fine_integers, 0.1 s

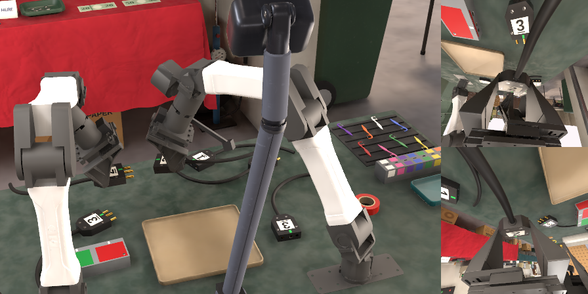R 431 -7 911, 21 40 -89, -93 37 -5, 55. L 388 175 934, 1 -54 -84, 100 0 2, 55. Camera -820 284 1767, 80 -26 -54, -31 -95 0
43144,-678,91107,-15324,22374,3118,5460,38792,17491,93358,19020,18893,-5358,5454

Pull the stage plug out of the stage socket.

43995,1637,90188,-13192,23077,2928,4459,34811,17488,94010,18281,19506,-5456,4453
